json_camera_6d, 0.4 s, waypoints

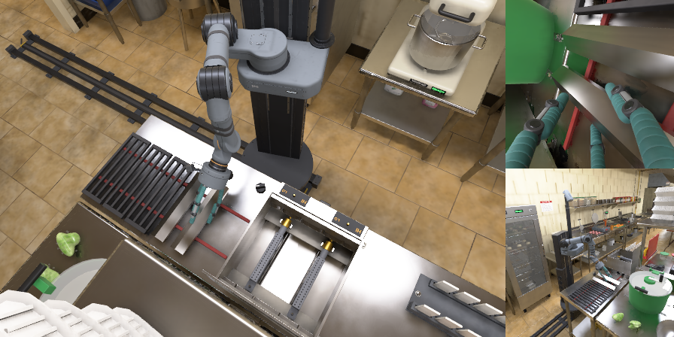R -193 172 1218, -37 88 30, -53 -46 71, 66. Base. Camera 2072, -8 -44 -89
{"arm": {"position": [-0.193, 0.172, 1.218], "rotation": [-0.765, -0.099, -0.636, -0.530, -0.464, 0.710], "gripper": 0.066}, "base": [0.000, 0.000, 0.000]}

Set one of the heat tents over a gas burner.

{"arm": {"position": [-0.186, 0.144, 1.141], "rotation": [-0.763, -0.104, -0.638, -0.530, -0.463, 0.710], "gripper": 0.057}, "base": [0.000, 0.000, -0.001]}
